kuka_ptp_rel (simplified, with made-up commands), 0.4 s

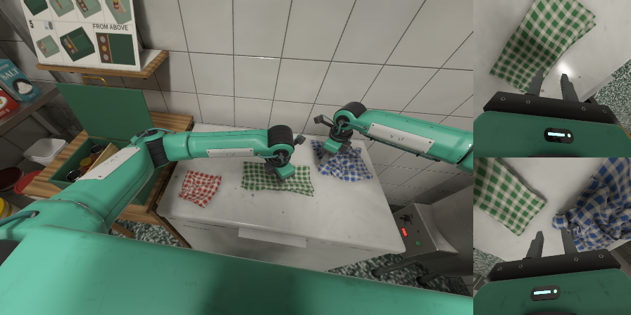R joints 83 46 -98 93 -96 80 -7, 610 -281 96, -4 -4 -100, 82 -57 0, 36. L joints 64 11 -80 102 -120 90 30, 493 -87 100, 10 -14 -98, -83 -56 0, 36. Torso joints 720. Base. Head 9 52. Camera 131 9 654, 61 9 -79, 15 -99 0

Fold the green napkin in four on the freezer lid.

R: PTP_REL {A1 -0.30, A2 -2.26, A3 0.15, A4 -2.97, A5 1.32, A6 2.02, A7 5.93}
R: GRIP(32.9)
L: PTP_REL {A1 -0.76, A2 -1.50, A3 -0.11, A4 -0.47, A5 -2.82, A6 0.12, A7 5.97}
L: GRIP(33.0)
